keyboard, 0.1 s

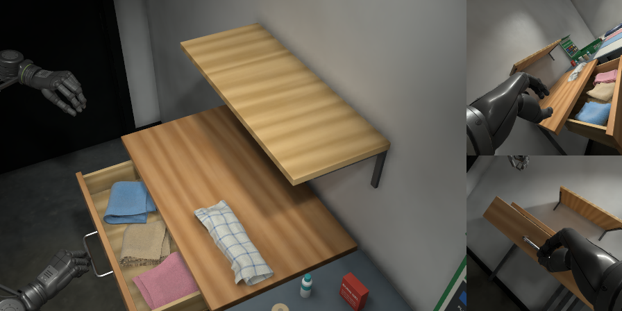R -383 1071 765, 44 68 58, 41 -73 55, 0, tips 15 42 124, 24 50 125, 6 49 124, -10 41 60, -21 41 55. L -433 850 1112, 62 74 -27, -68 67 29, 26, tips 15 -26 124, 24 -67 125, 6 -67 125, -10 -40 66, -22 -39 59. Base. Camera 1771, 0 68 73, 100 1 0

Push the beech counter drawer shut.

R> d6 w3 e1 L> x1
